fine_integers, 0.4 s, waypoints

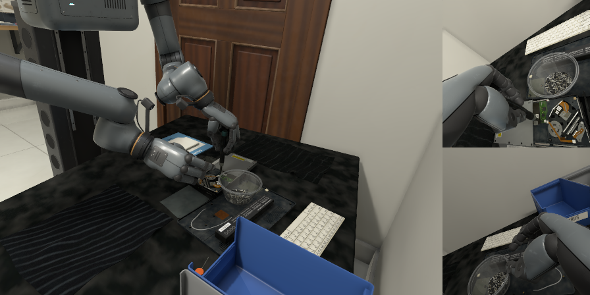R 541 -29 637, 30 81 -50, 94 -35 1, 8, tips 16 29 123, 25 64 125, 6 44 75, -13 40 67. L 486 124 616, -1 7 -100, -88 -48 -3, 8, tips 17 -35 123, 25 -58 124, 6 -59 124, -14 -43 56. Base. Camera 883 -468 960, -50 74 -44, 81 59 7
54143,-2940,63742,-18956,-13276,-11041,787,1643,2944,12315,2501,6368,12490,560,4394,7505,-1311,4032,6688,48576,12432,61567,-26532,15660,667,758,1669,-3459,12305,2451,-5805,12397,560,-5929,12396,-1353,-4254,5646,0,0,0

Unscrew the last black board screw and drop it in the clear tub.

54153,-2930,63753,-18936,-13296,-11038,783,1651,2938,12370,2497,6296,12490,560,4395,7516,-1319,4032,6699,48684,12347,62265,-29214,9746,909,0,2178,-6963,10600,2346,-3993,11571,560,-3881,11319,-1340,-4239,5664,-1,9,-1
